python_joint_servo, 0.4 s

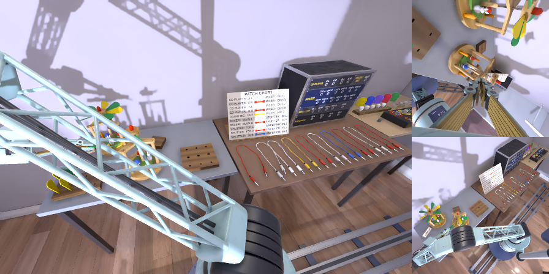R joints -23 51 82 -40 100 37, 750 66 249, -34 -83 -44, 18 -51 84, 1. Torso joints 42. Base. Camera 33 143 722, 48 -60 -64, -78 -62 0
arm.servo_j([-0.393, 0.887, 1.437, -0.701, 1.738, 0.646])
arm.gripper.move(0.001)
torso.move(0.042)
base.move(0.000, 0.000, 0.000)

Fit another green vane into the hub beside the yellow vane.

arm.servo_j([-0.401, 0.956, 1.554, -0.918, 1.855, 0.574])
arm.gripper.move(0.000)
